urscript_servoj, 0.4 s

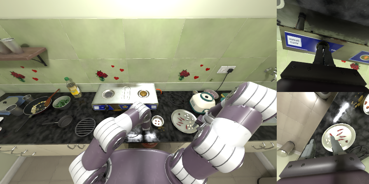R joints 46 18 21 116 1 21 -1, 295 -433 198, 5 -4 -100, 71 70 0, 51. L joints -43 51 40 80 47 -61 -4, 524 -55 111, 92 1 -40, -3 100 -5, 8. Torso joints 800. Base. Head 0 46. Camera 23 -3 858, 70 0 -72, 0 -100 0
servoj([0.8059, 0.3228, 0.3666, 2.0271, 0.0093, 0.3587, -0.0235]) # right
rq_move(117) # right
servoj([-0.7573, 0.8984, 0.6985, 1.4008, 0.8174, -1.0606, -0.0612]) # left
rq_move(233) # left
set_torso([0.800])
set_base([0.000, 0.000, 0.0000])
set_head([-0.0006, 0.7984])

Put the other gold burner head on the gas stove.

servoj([-0.7570, 0.9064, 0.6929, 1.4053, 0.8099, -1.0730, -0.1389]) # left
rq_move(170) # left
set_base([0.000, 0.000, 0.0001])
set_head([-0.0031, 0.7981])
